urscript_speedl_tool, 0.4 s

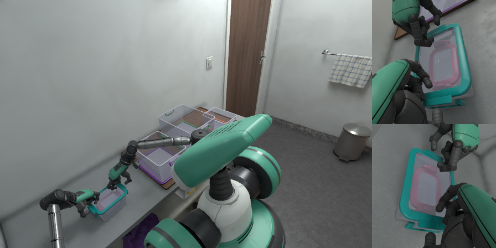R -372 791 689, 1 100 -1, -85 0 -52, 22, tips 17 21 106, 17 73 107, 6 44 71, -10 40 62, -21 40 55. L -473 791 568, 0 100 0, -31 0 -95, 21, tips 16 -21 107, 17 -72 108, 7 -43 71, -10 -40 62, -22 -40 55. Base. Camera 866, -3 54 84, 100 6 0

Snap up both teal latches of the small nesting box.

speedl(in_tool([0.001, 0.000, -0.050, 0.00, 0.00, 0.00]), a=5) # right
rq_move(196) # right
set_thumb([0.000, 0.000, 0.000]) # right
set_index([0.000, 0.000, 0.000]) # right
set_middle([0.000, 0.000, 0.000]) # right
set_ring([0.000, 0.000, 0.002]) # right
set_little([-0.001, 0.003, 0.004]) # right
speedl(in_tool([0.002, -0.001, -0.053, 0.00, 0.00, 0.00]), a=5) # left
rq_move(197) # left
set_thumb([0.000, 0.000, 0.000]) # left
set_index([0.000, 0.000, 0.000]) # left
set_middle([-0.003, 0.001, 0.004]) # left
set_ring([0.000, 0.000, 0.003]) # left
set_little([0.000, 0.002, 0.003]) # left
set_base([0.000, 0.000, 0.000])
